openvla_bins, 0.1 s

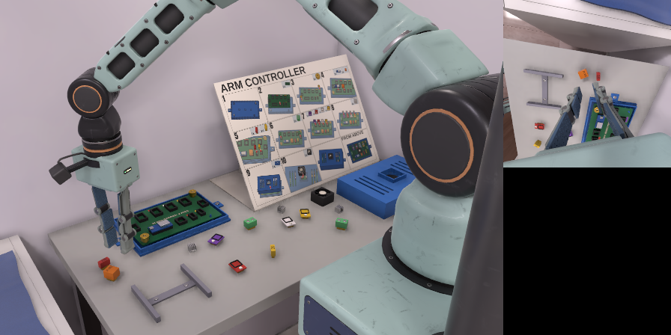R -245 130 916, 1 89 46, -87 -22 44, 28. Base. Camera 598, -1 -89 -45

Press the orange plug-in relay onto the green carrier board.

126 134 125 128 124 126 52 128 128 128
